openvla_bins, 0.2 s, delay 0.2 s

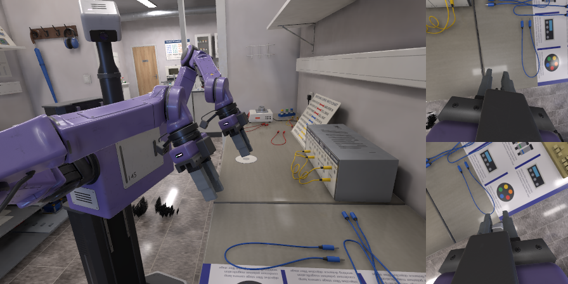R 0 107 519, 44 89 11, -40 30 -87, 26. L 104 27 743, 44 89 12, -39 31 -87, 23. Base. Camera 486, -6 -95 -31

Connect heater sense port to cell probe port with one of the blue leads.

153 144 115 127 118 125 71 150 148 111 128 121 126 64 128 128 128
